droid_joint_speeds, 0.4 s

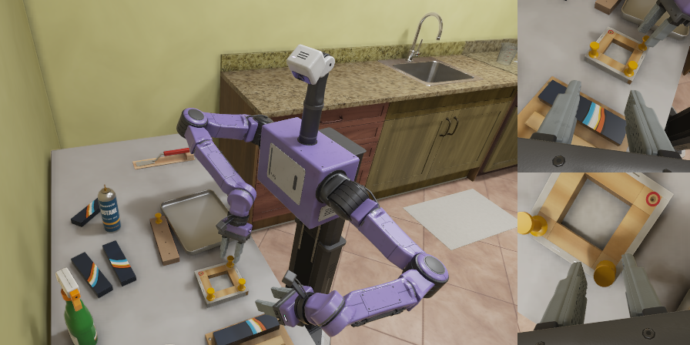R joints 107 11 71 115 -81 -73 -86, 385 82 67, 28 19 -94, 56 -83 0, 39. L joints 145 103 44 106 104 96 -99, 430 357 190, 19 -80 -58, -97 -23 0, 48. Torso joints 821. Base. Camera 832 817 987, -49 -67 -56, -84 54 8

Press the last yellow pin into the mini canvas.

[0.10, 0.64, -0.04, 0.29, 0.06, -0.05, -0.24, 0.59, 0.00, -0.01, 0.00, -0.01, 0.00, 0.00, 0.00, 0.49, -0.002, 0.000, 0.000, 0.000]
